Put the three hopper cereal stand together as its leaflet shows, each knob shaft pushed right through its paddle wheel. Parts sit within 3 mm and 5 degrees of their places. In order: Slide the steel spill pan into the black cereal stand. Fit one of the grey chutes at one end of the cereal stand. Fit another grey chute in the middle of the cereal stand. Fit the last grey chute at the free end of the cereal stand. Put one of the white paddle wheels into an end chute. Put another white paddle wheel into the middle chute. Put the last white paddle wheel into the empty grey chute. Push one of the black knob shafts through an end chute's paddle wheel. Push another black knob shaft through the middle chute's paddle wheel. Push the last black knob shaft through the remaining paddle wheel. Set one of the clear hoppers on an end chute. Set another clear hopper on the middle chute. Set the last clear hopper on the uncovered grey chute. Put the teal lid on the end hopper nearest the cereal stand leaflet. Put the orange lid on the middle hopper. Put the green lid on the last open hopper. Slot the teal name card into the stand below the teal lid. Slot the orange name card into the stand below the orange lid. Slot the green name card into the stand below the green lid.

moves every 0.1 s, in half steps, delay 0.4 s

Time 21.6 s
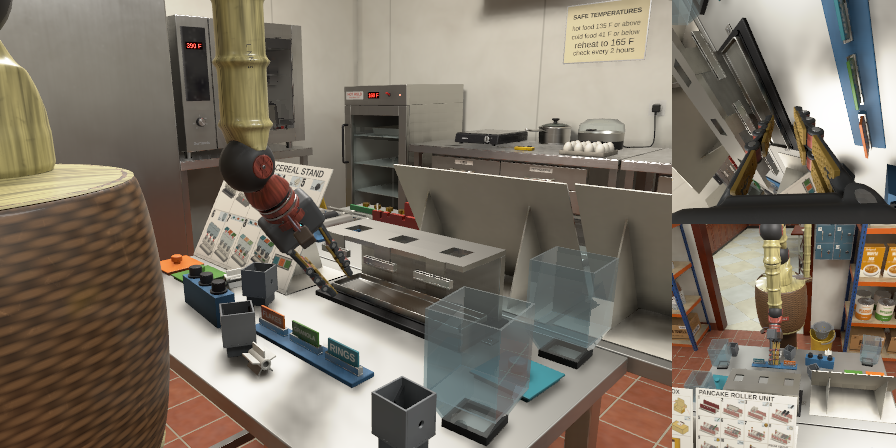C513 R496579475543580541419555478036e459419438

R457496483504546533500
R455496483500548532500
R455498483498548531500
R455496485499548529500
R453496482497548528500
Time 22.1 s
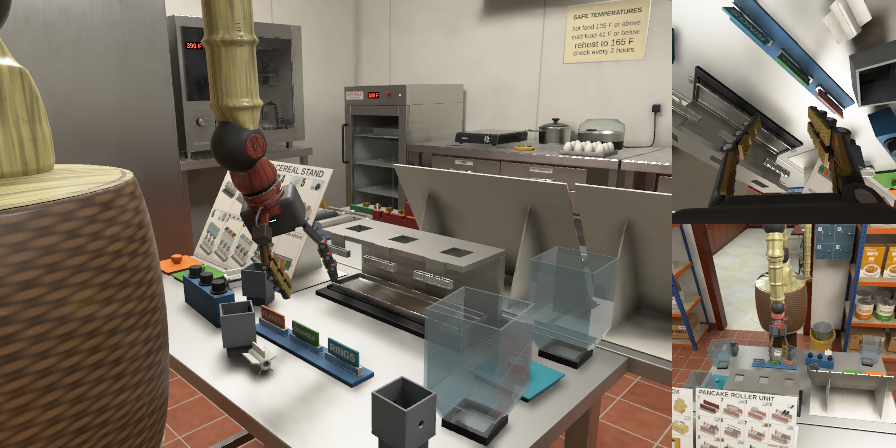C513 R484579471530590532405526517079e454413437

R453496482494550525500
R455496483492550525500
R455496485492550523500
R455496483490550522500
R455496483487550519500
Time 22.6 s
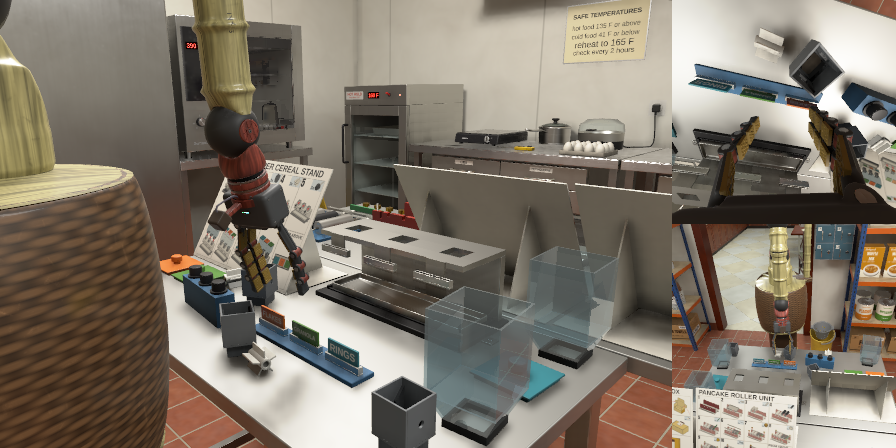C513 R473578467517596521418503557079e450408438

R457496483486548516500
R467500487487538513500
R478500490491526508500
R487496494495514503500
R494496494
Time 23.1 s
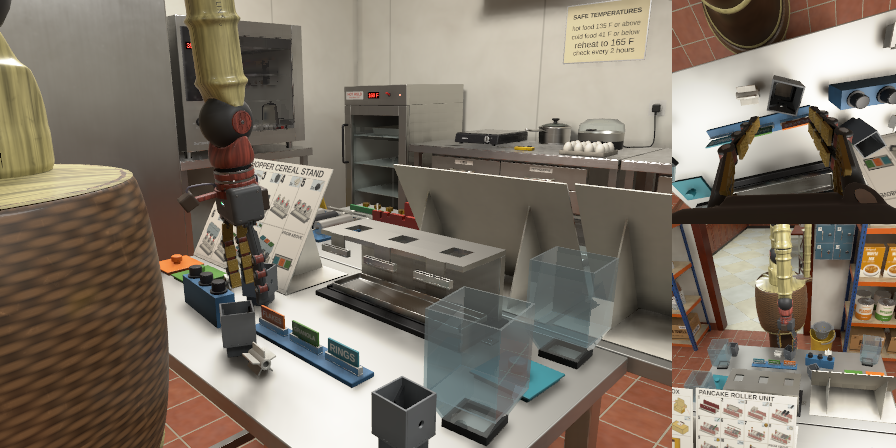C513 R461578463505600507453496588079e447406441

hold
hold
R503504499500500500500
R503512499499502502496
R503524499
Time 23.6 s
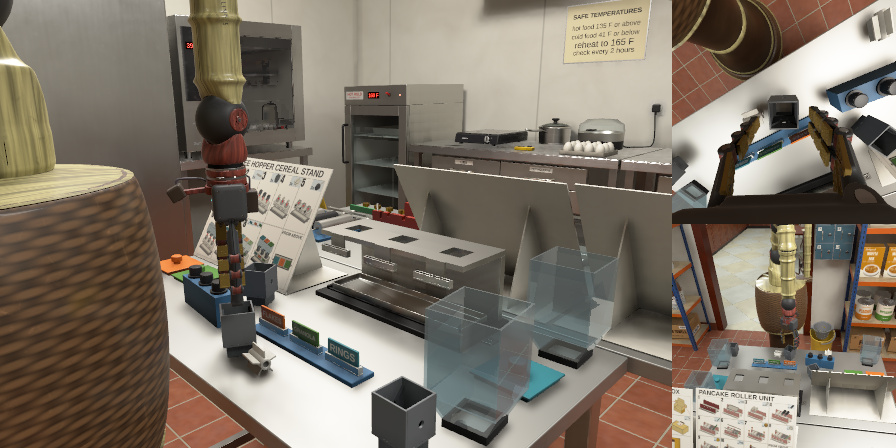C513 R455578461500600499473501596079e449404451

R503530497502502501500
R501534496502502501500
R501530496
R501522498
R501514498
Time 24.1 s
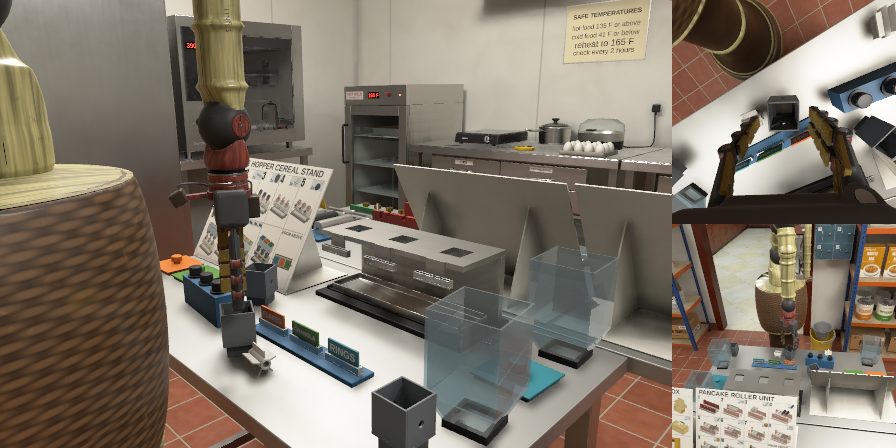C513 R455581461499600499474501596079e450407452

R501506498
hold
hold
R499498496500500500470
hold
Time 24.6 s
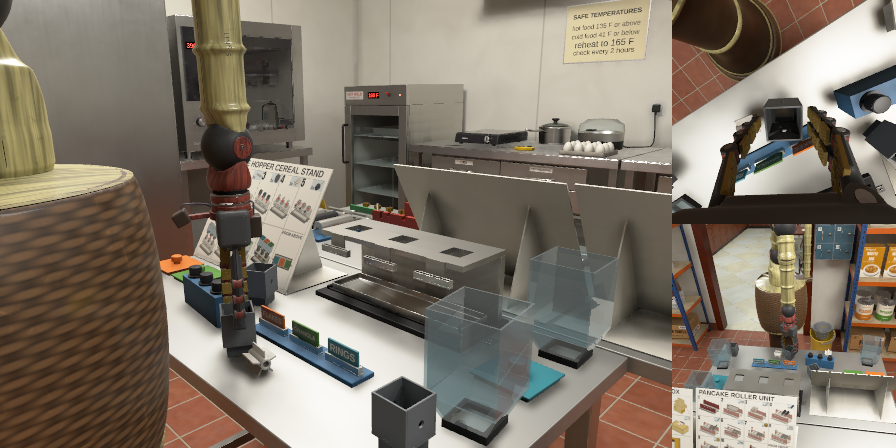C513 R456588461499600499475501597075e450415450

hold
hold
hold
hold
hold
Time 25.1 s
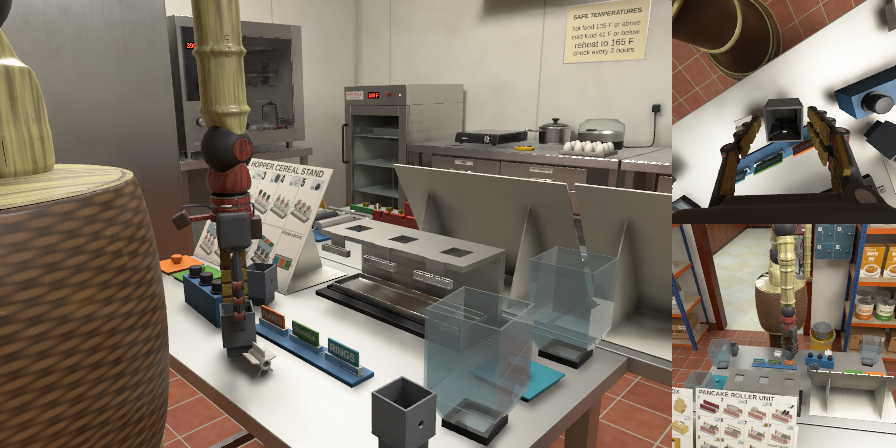C513 R456589461499600499475501597075e450416450

hold
hold
hold
hold
hold
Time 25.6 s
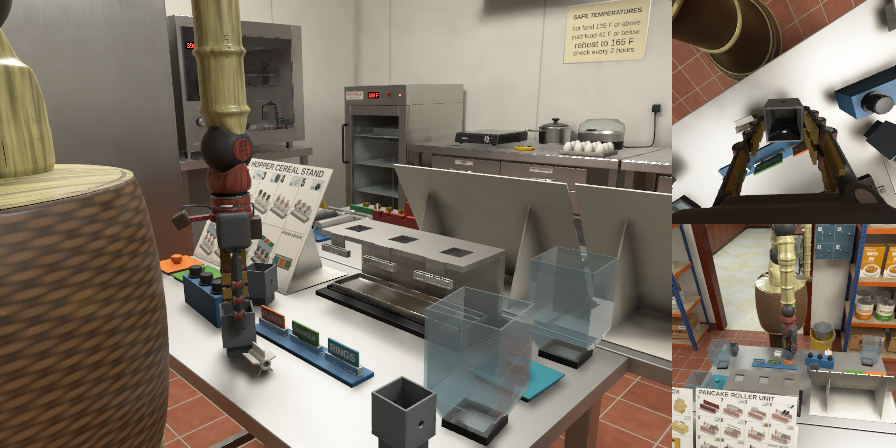C513 R456589461499600499475501597055e450416450

hold
hold
R501498496
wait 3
R499488496
R499474496
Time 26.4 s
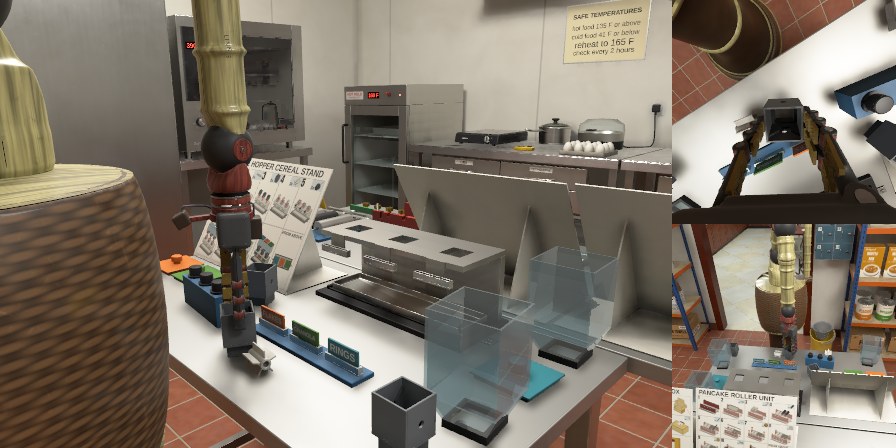C513 R456589461499600499475501597055e450416450

R504454501
R510442508500498500500
R526434528500494500500
R541434546499490502500
R555438561499488502500
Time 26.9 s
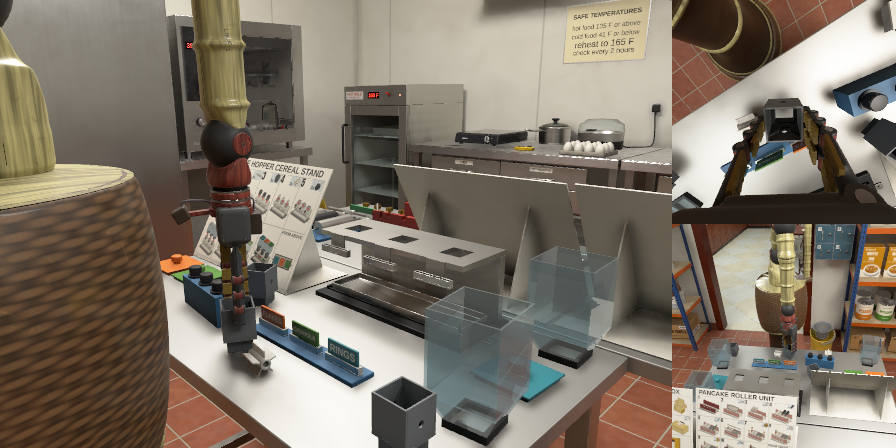C513 R456586461499600499475500597055e449413449

R561442569500486500500
R566444573501484498500
R566446573501484498500
R564446572500486500500
R563446570500484500500
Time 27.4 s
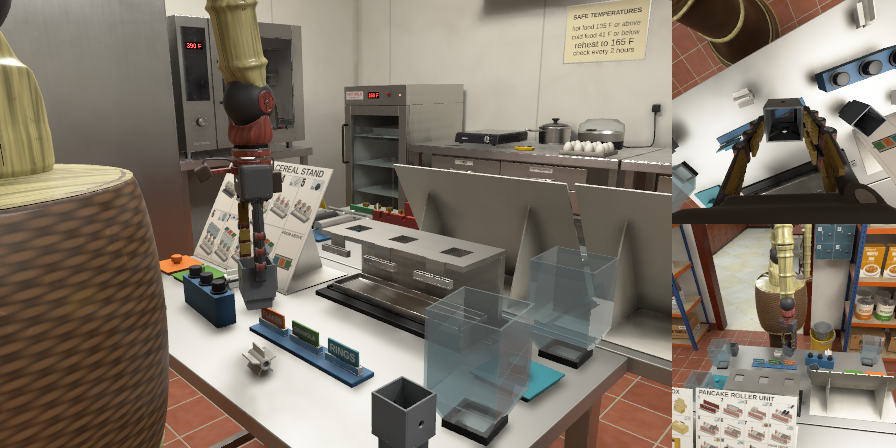C513 R465570472498600499468500595055e449401445

R564446572502484501500
R564448572503484499500
R564452572501484498500
R566456573501484498500
R569470576503484499500
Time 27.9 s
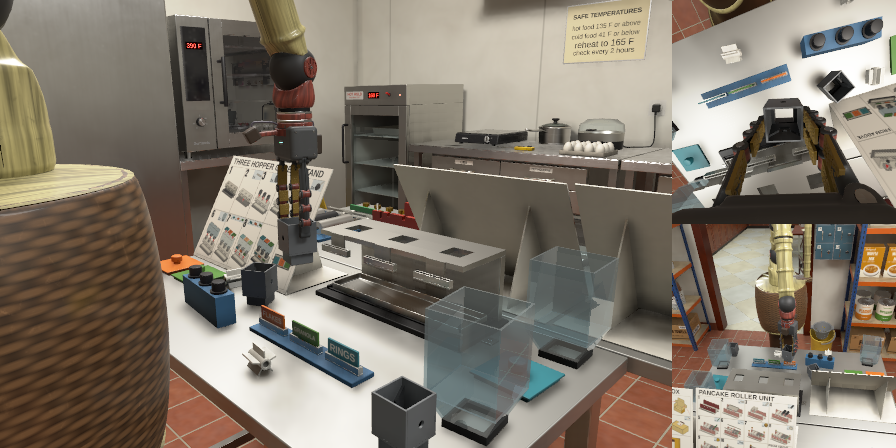C513 R482557491498600499454501589055e451398445

R569484576502482501500
R566496573500482500500
R559502569501484498500
R541506548503488497500
R523508525
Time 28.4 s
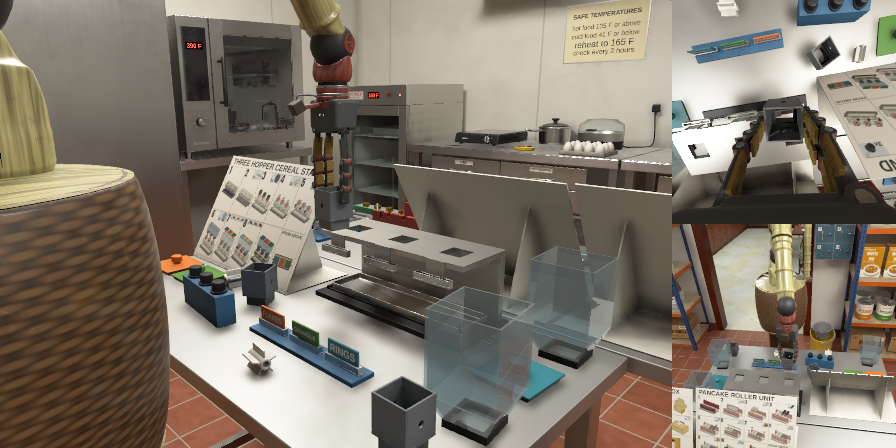C513 R500547512498600499441500581055e456402450

R508502507503498499500
hold
hold
hold
hold
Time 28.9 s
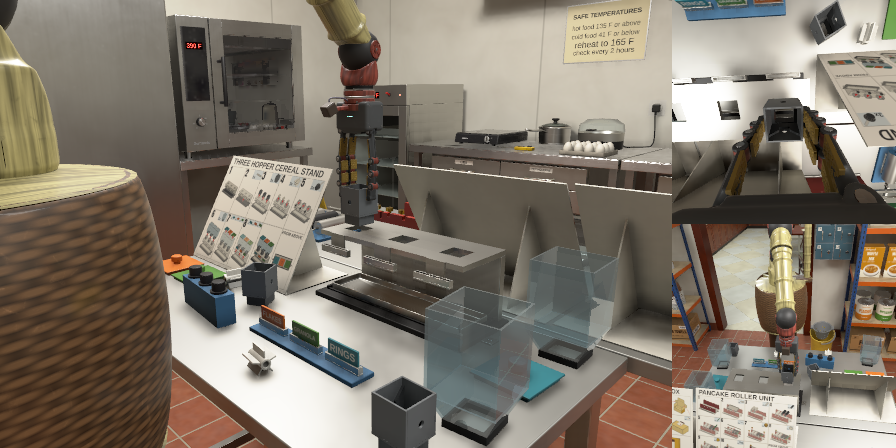C513 R511549525499600499433500574055e462414457

hold
R499498497
R499502497
R498506499
R498506499
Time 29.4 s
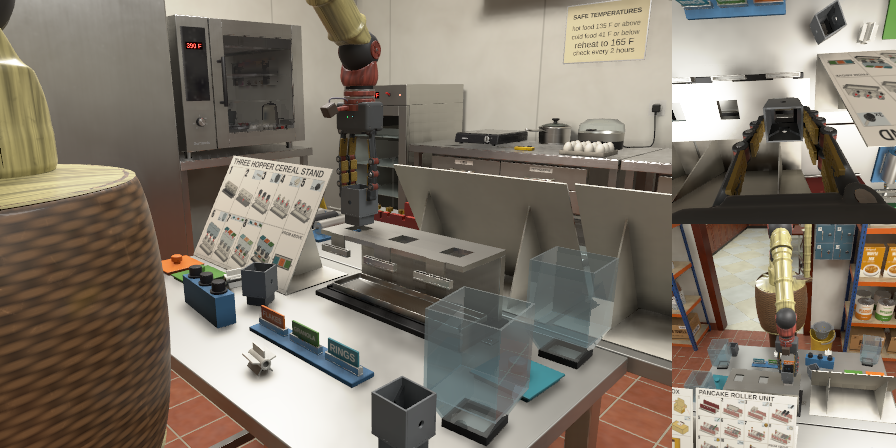C513 R511549525499600499433500574055e462415458

R498506499
R499506497
R499508497
R499508497
R499510497
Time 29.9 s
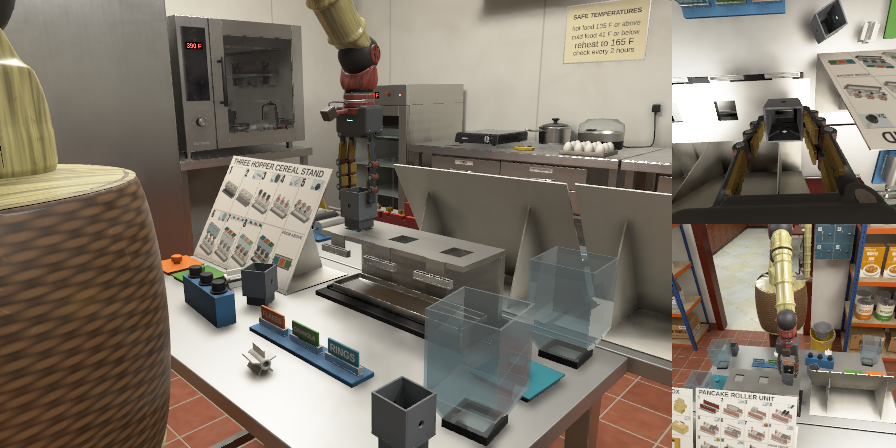C513 R511551525499600499433500574055e463416458

R499496497
hold
hold
hold
hold
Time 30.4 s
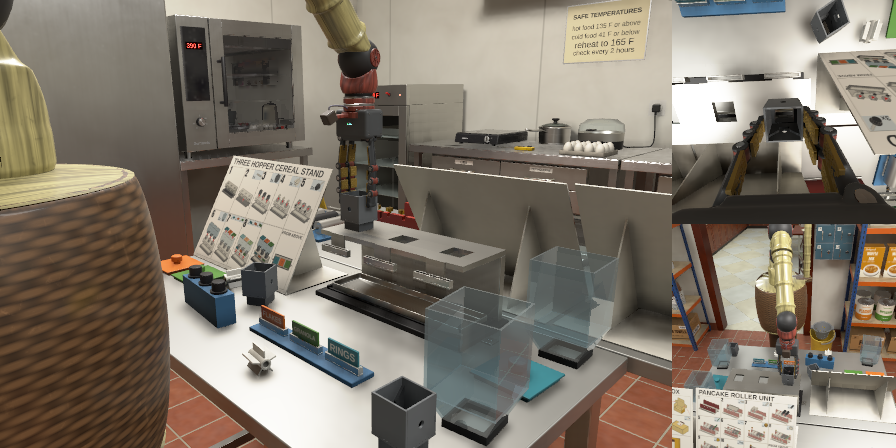C513 R511553525499600499433500574055e463417459

hold
R499494497
R499490497
R499486497
R499486497
R499488496
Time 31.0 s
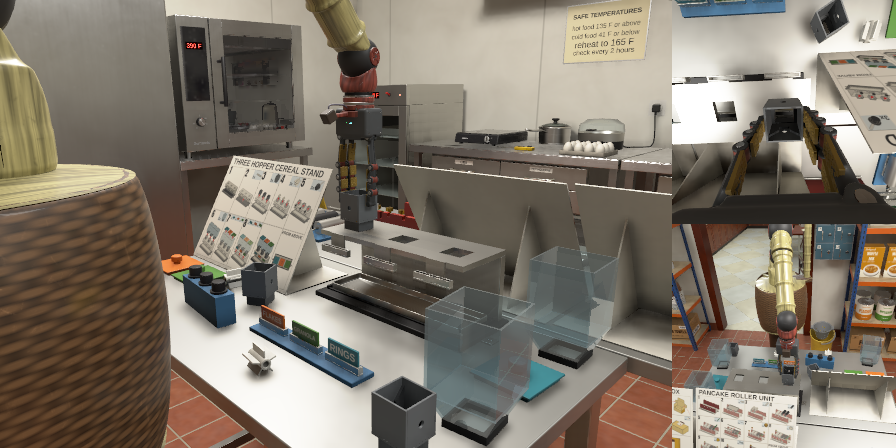C513 R511552525499600499433500574055e463416459

R499490496
hold
hold
hold
R501498498
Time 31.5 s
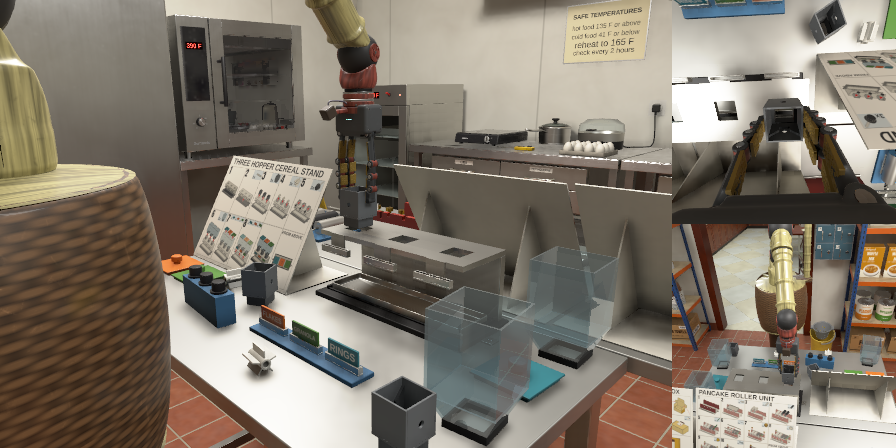C513 R511550525499600499433500574055e462415458

R501502498
R501506498
R501508498
R501506498
R499506496
R499508496
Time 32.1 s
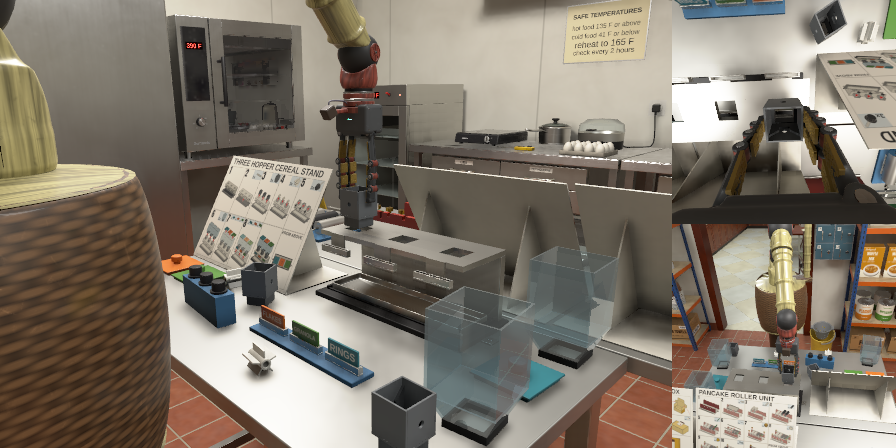C513 R511551525499600499433500574055e462415458

R499512497
R501512498500498500500
R501508498
R499506497
R499506497
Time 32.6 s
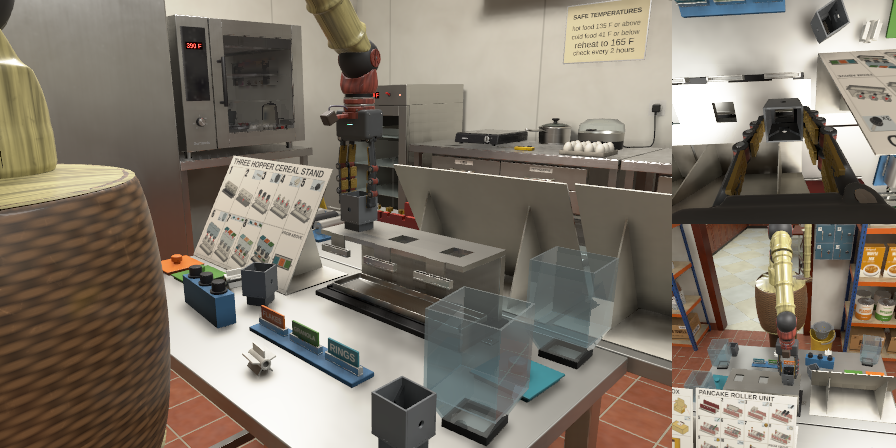C513 R511553525499600499433500574055e463417459

R499506497
R501506498
R501504498
hold
R501496498
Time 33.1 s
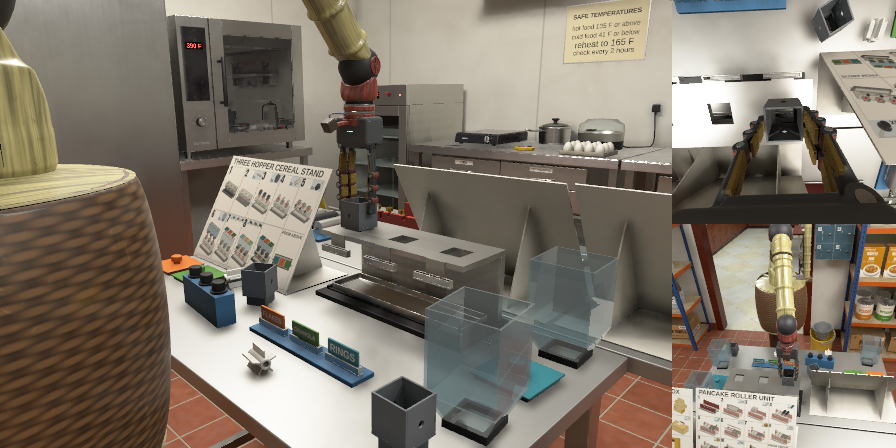C513 R511557525499600499432500574055e464419460

hold
hold
hold
hold
hold
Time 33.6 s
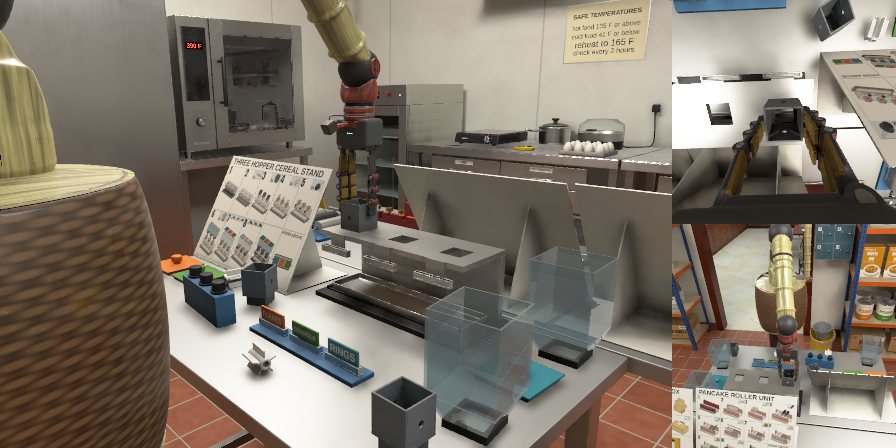C513 R511557525499600499432500574055e464420460

R499498497500500500520
hold
hold
hold
hold
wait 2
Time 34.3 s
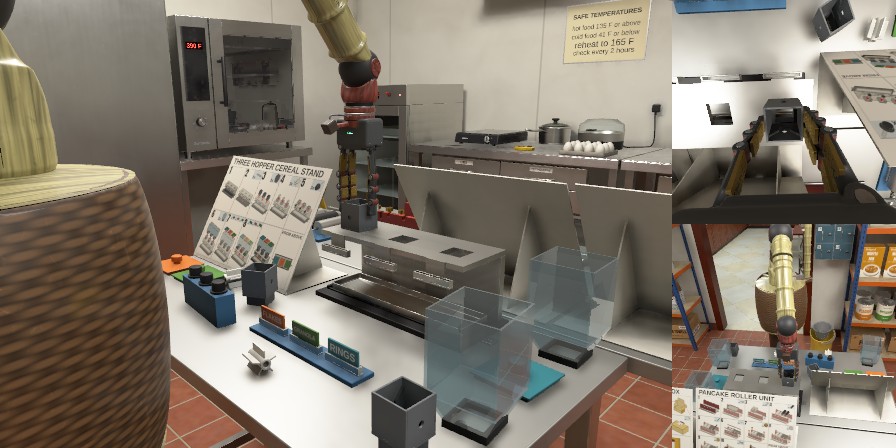C513 R511557525498600498432500574055e464420460

hold
hold
hold
R501486498
R501474498
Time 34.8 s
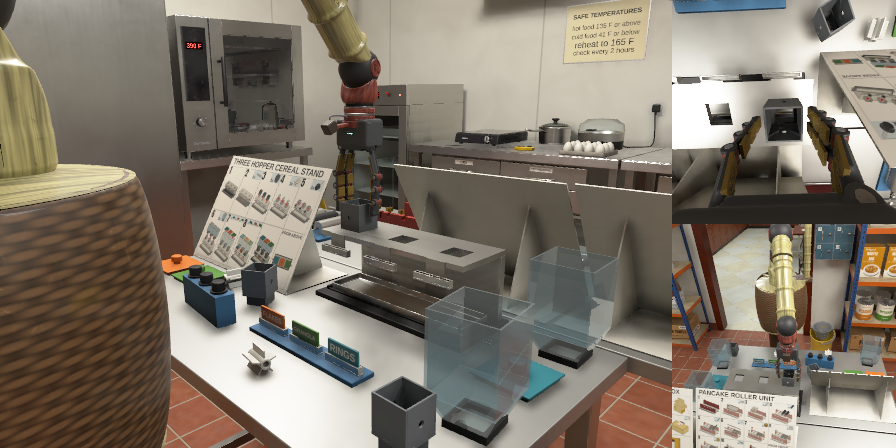C513 R511557525498600498432500574075e464420460

R499456497
R493448496502504501505
R477452492502514501500
R458466488500526500500
R433488486498540499500
R415506484498550499500
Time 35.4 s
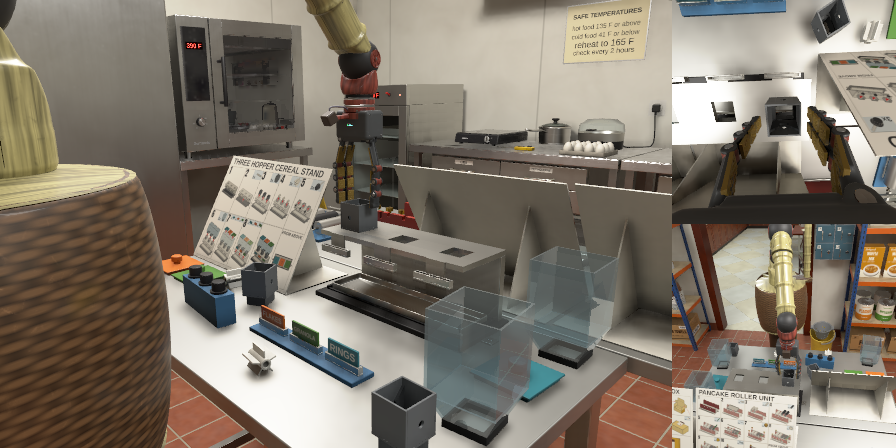C513 R511552525499600499432500574075e463417459

R403522480500554500500
R405528480500556500500
R407538481500556500500
R409550482499552502500
R413564481499548502500
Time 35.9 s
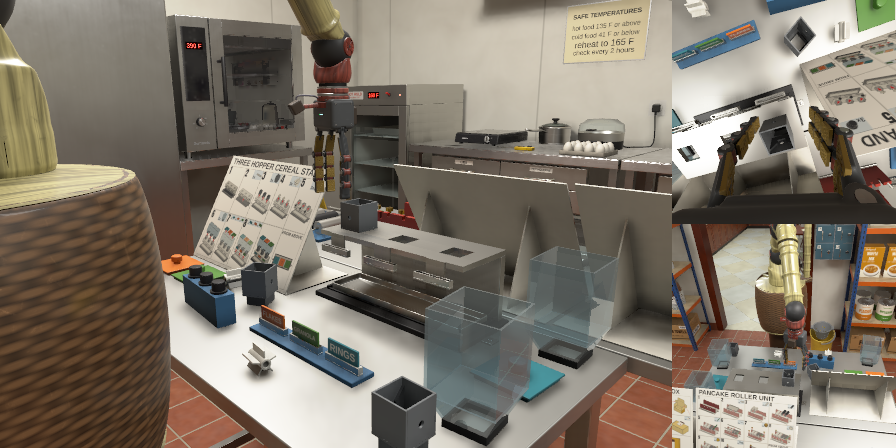C513 R495548522499600499460501591080e455408456

R420570481500546500500
R426576481502544501500
R432574483502538501500
R448560486502528501500
R465538490502520501500
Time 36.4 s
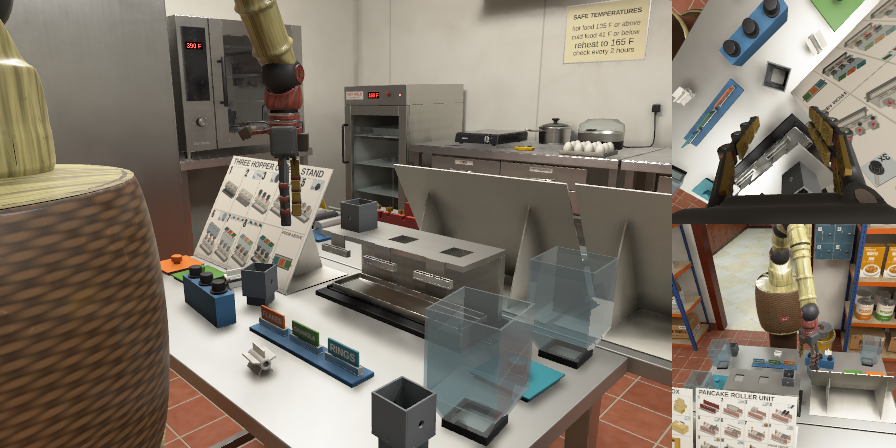C513 R472562518500600499506501600080e445408460

R481518494
hold
hold
hold
hold
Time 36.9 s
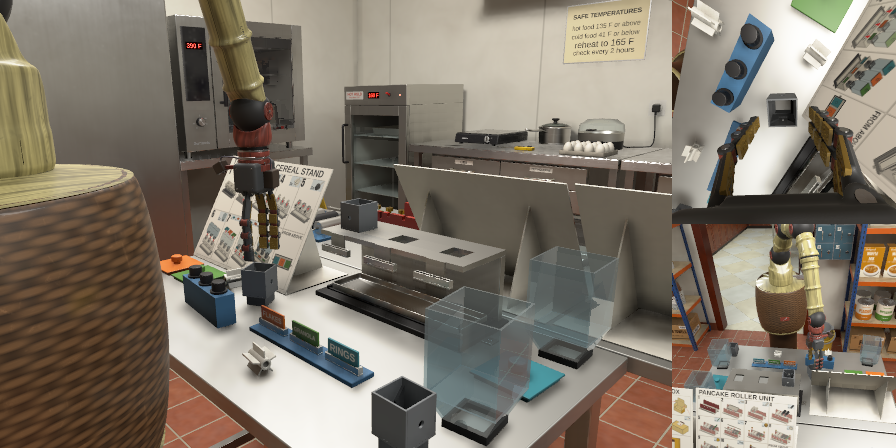C513 R458577515500600499533501594080e439416466

hold
hold
R501496498
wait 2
R501502496500502500500
R501512496499502502496
R501524496
R501532496
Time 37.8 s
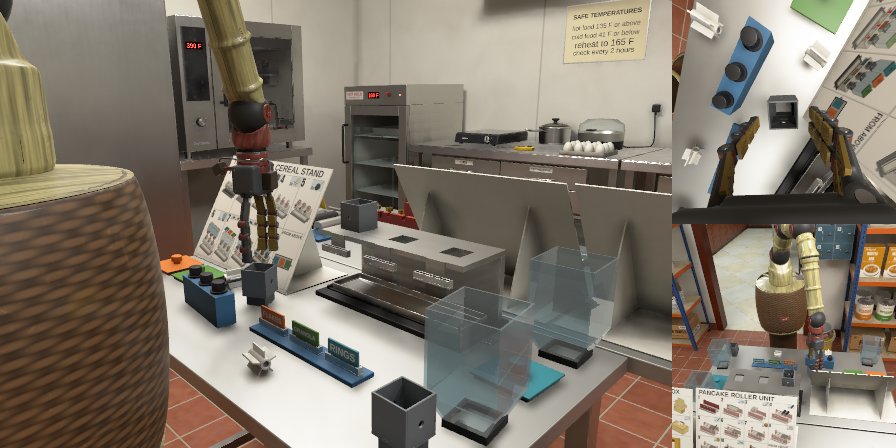C513 R457578516500600500533501594080e439417467

R501534496
R501532496
R501524496
R501516496
hold
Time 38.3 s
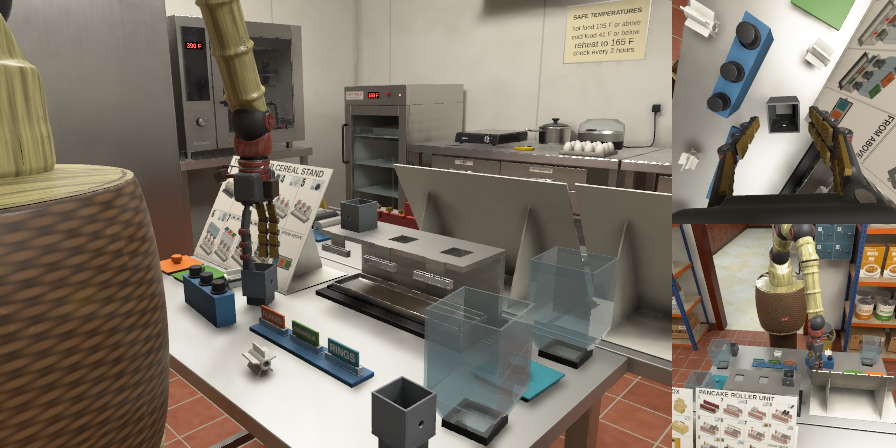C513 R457583515499600499534502594078e440421469

R499500496
hold
R499496497500500500469
hold
hold
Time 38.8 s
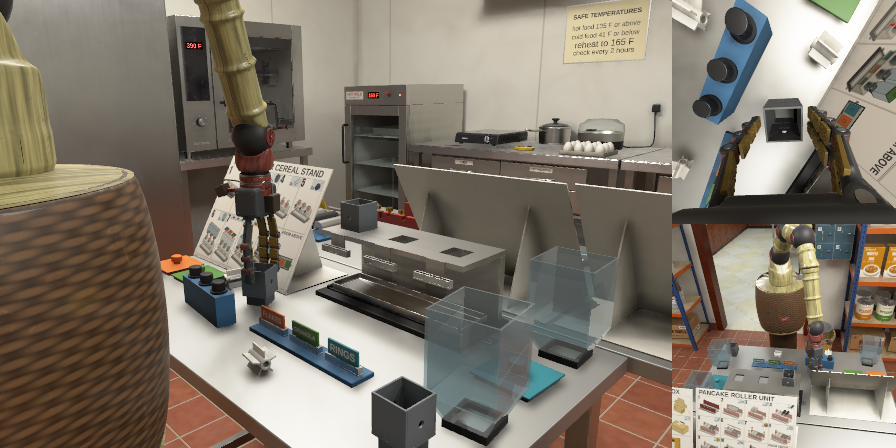C513 R458589515499600499534501594076e441426471

hold
hold
hold
hold
hold
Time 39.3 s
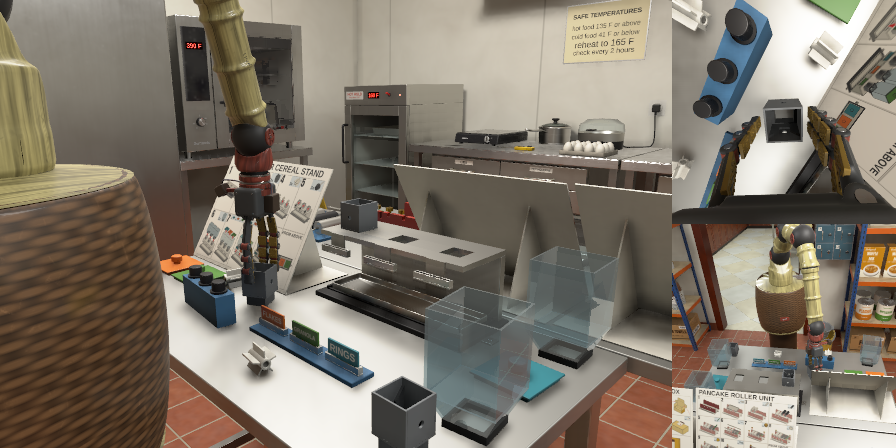C513 R457589515499600499534501594076e441426471

hold
hold
hold
hold
R501486496
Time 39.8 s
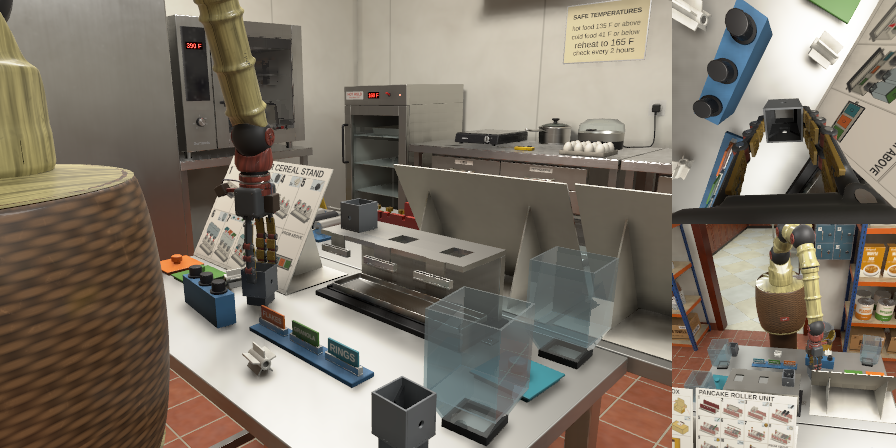C513 R457589515499600499534501594055e441426471

R503472497
R516448495500494500500
R532430492500488500500
R552416490500480500500
R566412486500476500500
R575408485500472500500
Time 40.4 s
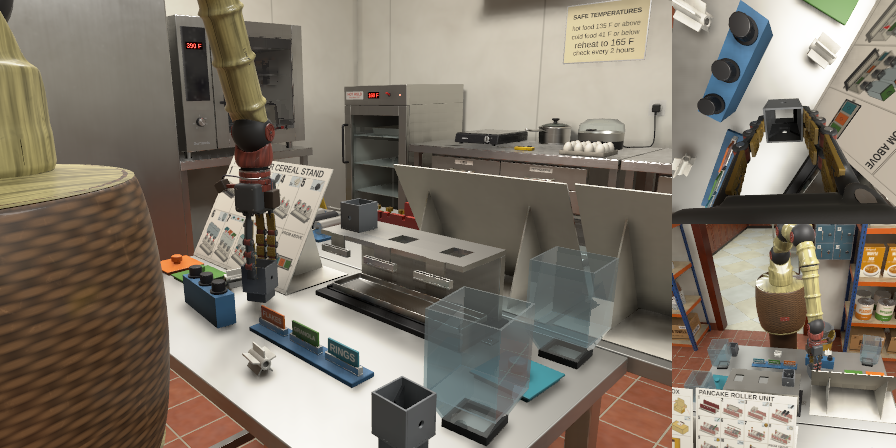C513 R458586515499600499534501594055e441424470

R575410485498472499500
R574408487498470499500
R573410485498470499500
R577410484498470499500
R580414483498468499500
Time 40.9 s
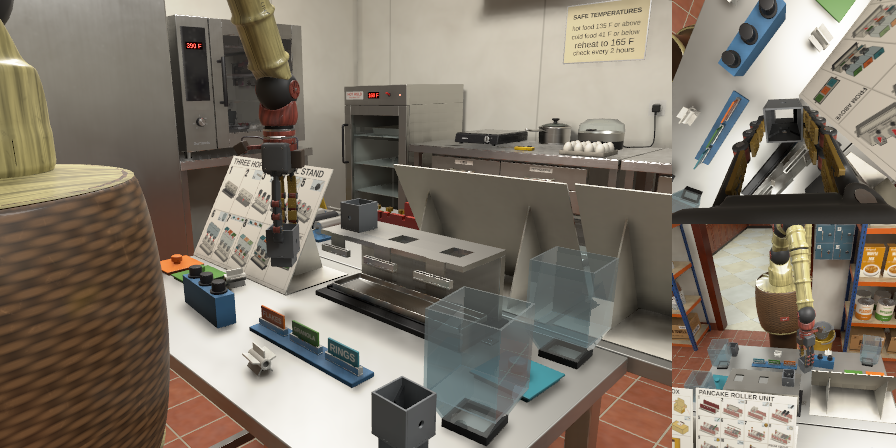C513 R473564512499600500514500599055e446410460

R584418484500466500500
R586428483500464500500
R592448483500462500500
R598476480498460499500
R598514480500458500500
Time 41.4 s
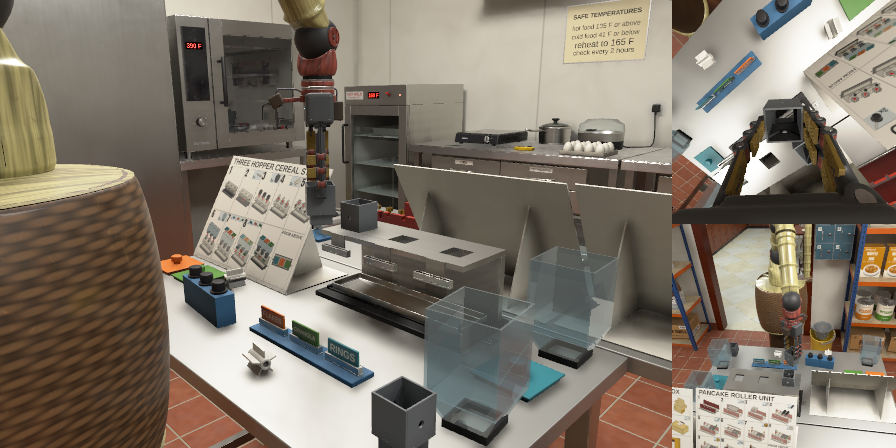C513 R493542509499600499486501599055e451399448

R597540482501458498500
R588556483501462498500
R577558486501466498500
R549548487501476498500
R524532491501486496500
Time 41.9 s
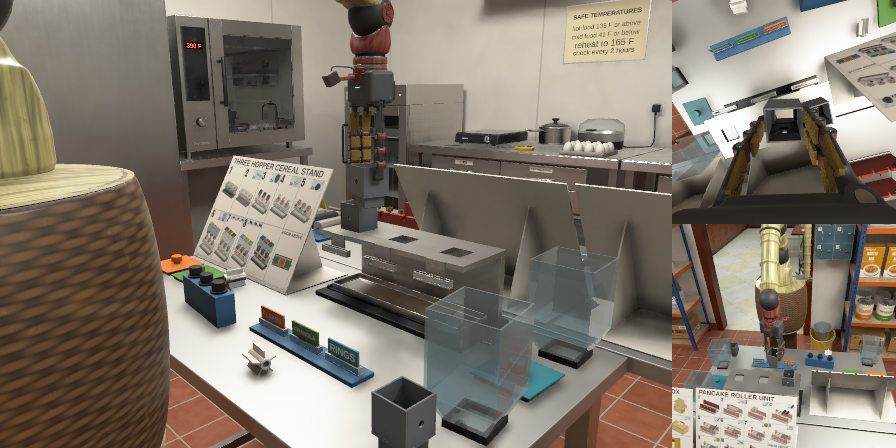C513 R517536505497600498451500587055e461400444

R508512496
hold
hold
R497498501
hold
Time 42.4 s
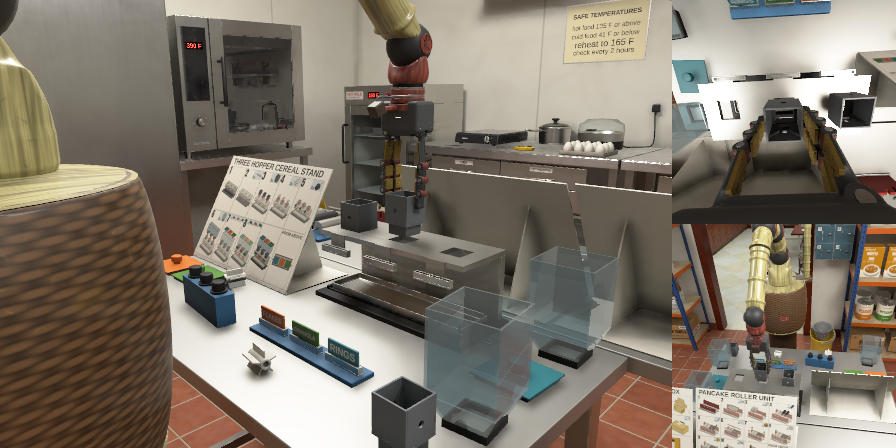C513 R532549502498600498433500574055e473413446

hold
R496496499
R494496498
hold
hold
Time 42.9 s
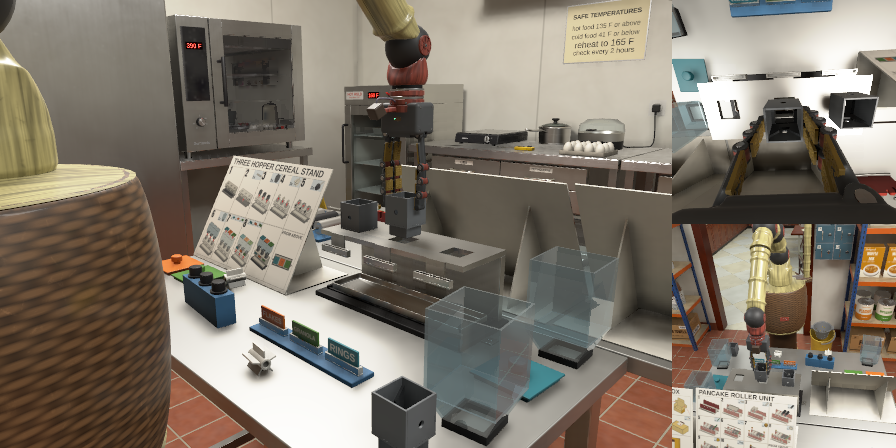C513 R532549502499600498433501574055e473413446

hold
R498498499502500501500
R496502499
R495506496502500501500
R497508497
R496508499
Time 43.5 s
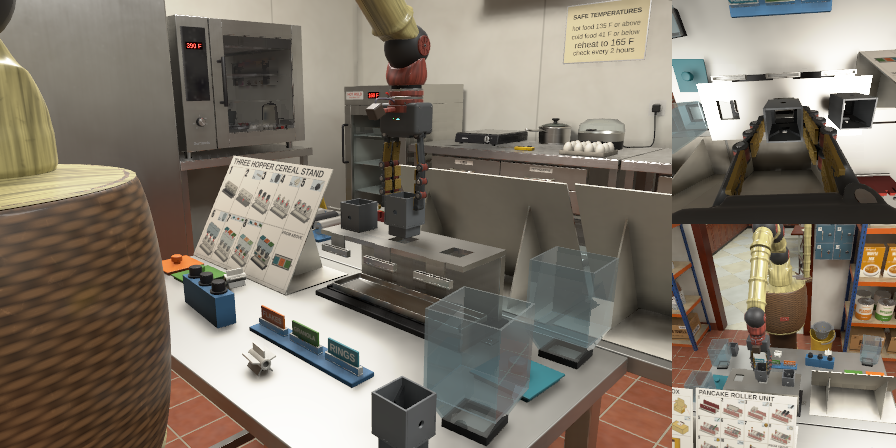C513 R532549502499600498433500574055e473413446

R498508499
R498508499
R496496499
hold
R498486499
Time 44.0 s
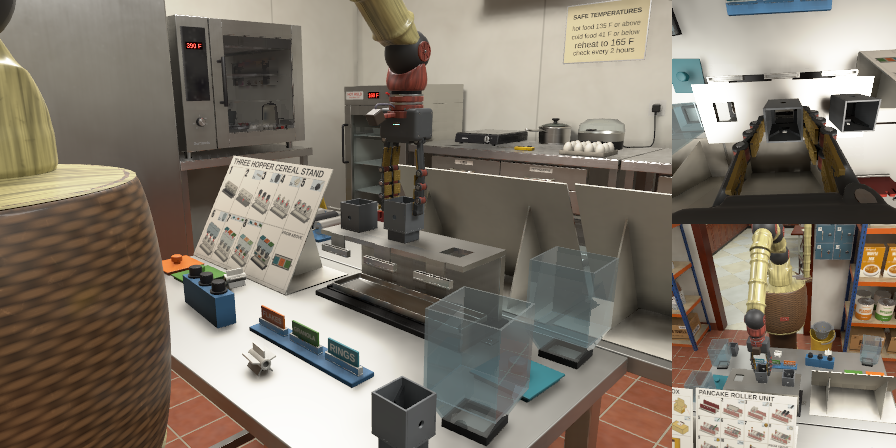C513 R532552502499600499433499574055e474414446

hold
hold
hold
R498494499
R496490499
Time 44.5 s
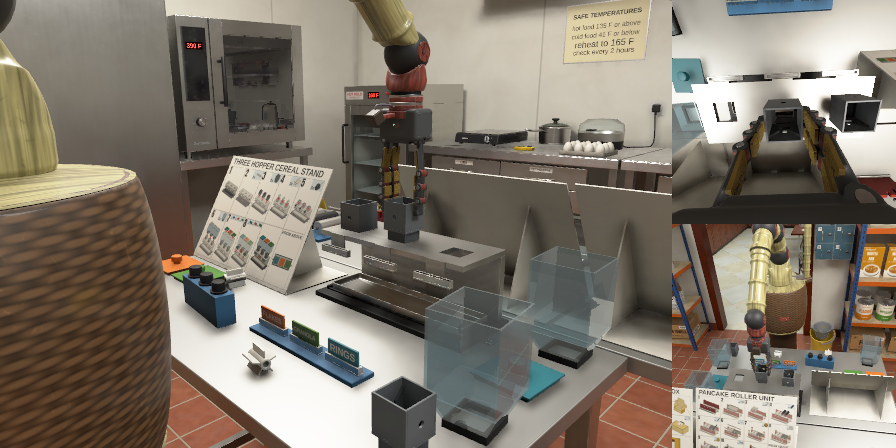C513 R532552502499600499433500574055e474414446

R497486497500498500500
R497486497
R499488497
R499490497
hold
hold
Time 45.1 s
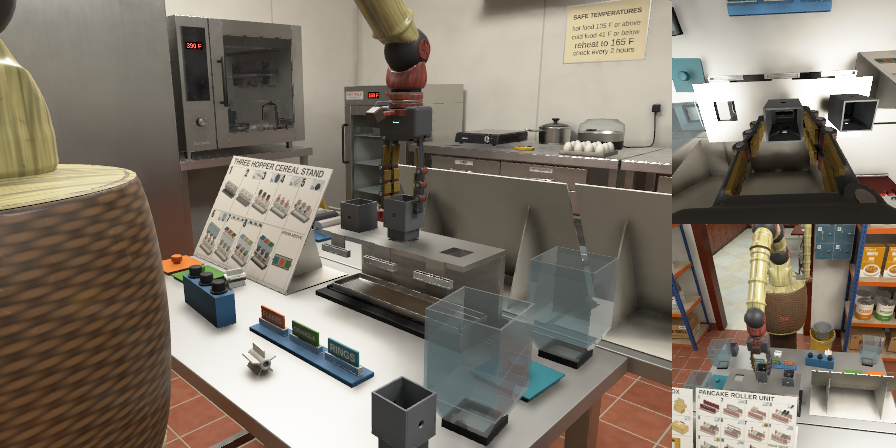C513 R532551502498600499432499574055e473414446

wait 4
R497494497
hold
hold
R498496499
hold
R498500499
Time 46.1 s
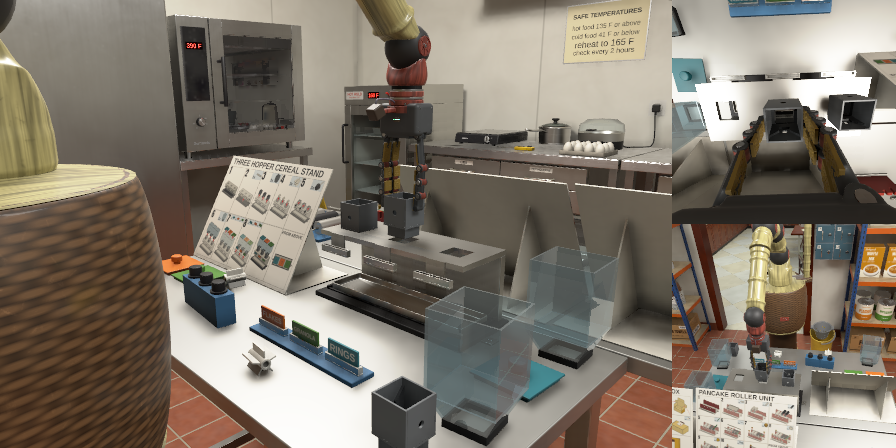C513 R532550502498600499432499574055e473413445

R497504501
R497506501
R498508499
R499508497
R499508497
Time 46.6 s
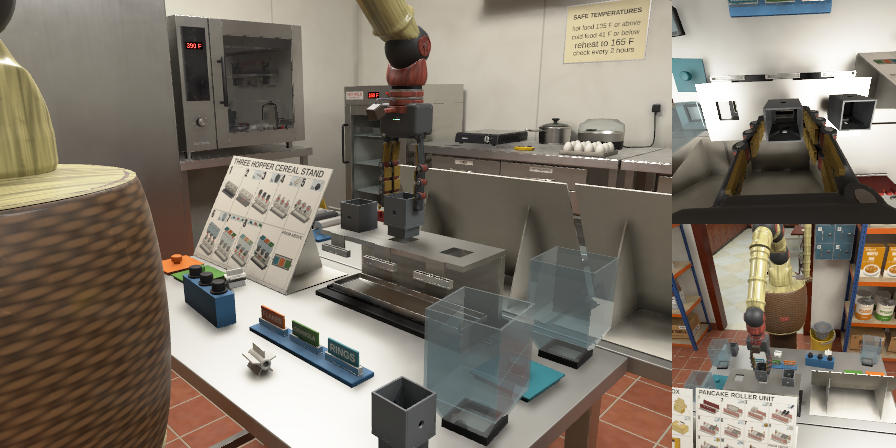C513 R532550502498600499432499574055e473413445

R496508499
R496510499
R498508499
R498506499
R498508499
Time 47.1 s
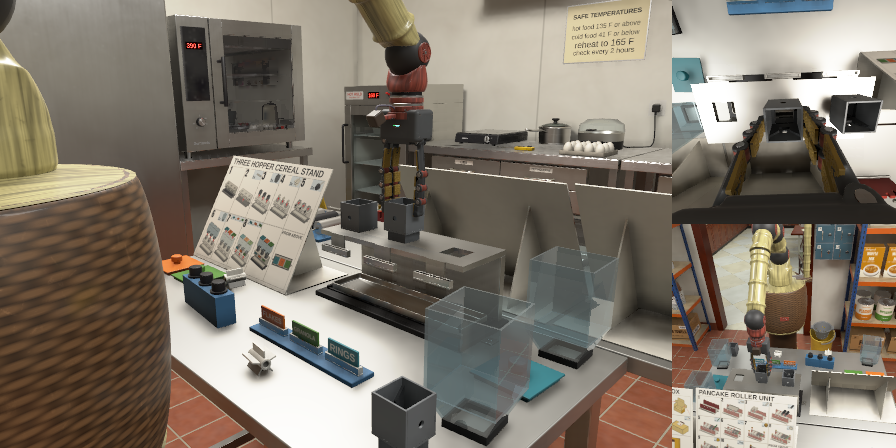C513 R532553502498600499432499574055e474415446

R496508499
R496508499
R496506499
hold
hold
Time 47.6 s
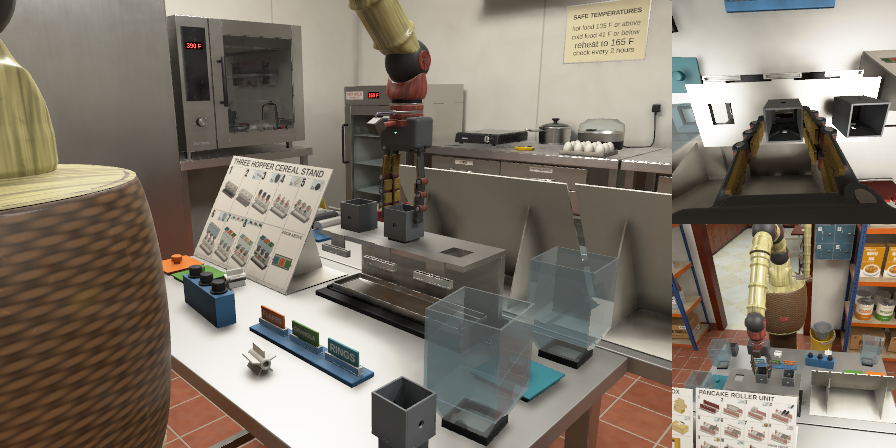C513 R532556502498600499432499574055e475417447

R498496499
hold
hold
hold
hold
